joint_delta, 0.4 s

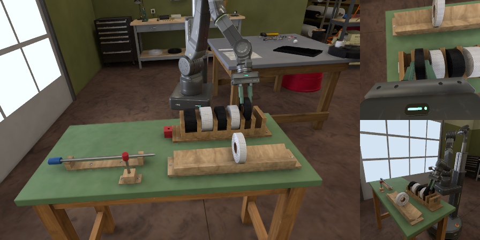R joints -51 26 106 -39 28 68, 466 312 155, 49 12 -87, 25 -97 0, 25. Torso joints 409. Base. Camera 1356 231 580, -83 -21 -51, -21 98 -5

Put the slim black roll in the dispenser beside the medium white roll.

R511537532404444598490 B500500500
